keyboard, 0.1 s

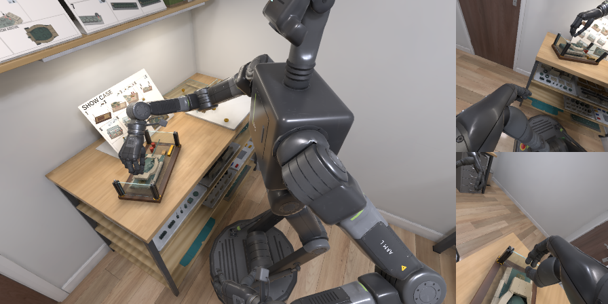R -330 659 573, 0 99 -11, -19 -11 -98, 2, tips 15 39 123, 23 56 124, 6 57 124, -10 41 65, -21 39 59. L 34 750 241, 13 66 74, 98 -21 2, 96, tips 15 12 123, 21 -106 124, 4 -106 125, -13 -107 122, -28 -104 102. Base. Camera 804, 0 70 71, 100 -1 0

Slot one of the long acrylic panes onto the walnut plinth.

R> d15 w19 e3 x2 thumb 1 8 -2 index 0 -3 -1 middle 0 -3 -1 ring 0 0 -2 little 0 0 -2
